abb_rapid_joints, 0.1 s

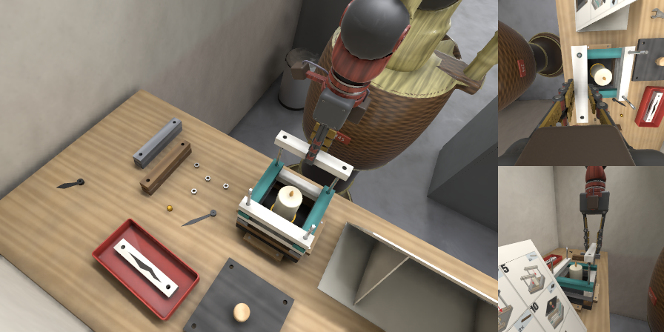R joints 1 -6 39 116 0 31 -97, 417 -8 215, 0 -1 -100, 99 10 0, 27. Torso joints 361. Base. Camera 813 66 695, -48 -27 -83, -60 80 8
MoveAbsJ [1.2,-5.5,39.0,115.8,-0.5,30.7,-96.5], vmax, fine, tool0;
g_MoveTo 27.1;
Set_torso [361.0];
Set_base [0.0,0.0,0.0];

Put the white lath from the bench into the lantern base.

MoveAbsJ [1.2,-5.4,39.2,115.8,-0.5,30.3,-96.5], vmax, fine, tool0;
g_MoveTo 0.4;
